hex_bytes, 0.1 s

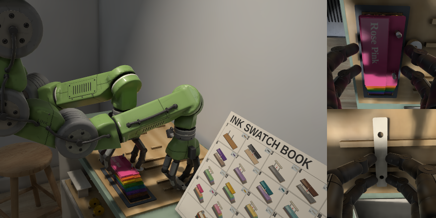R 81 605 924, 0 100 0, 88 0 48, 10, tips 18 -13 146, 18 13 146, -18 13 146, -18 -13 145. L -89 572 953, 0 100 0, 88 0 48, 64, tips 18 40 146, 18 -40 147, -18 -40 147, -18 40 146. Base. Camera 1368, 2 38 93, 100 -5 0

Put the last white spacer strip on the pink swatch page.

800800800800800800FFF8008327DE8007C67BE8007BC7C88008397D480080080080080080074F800800800800800800800800800800800800800800800
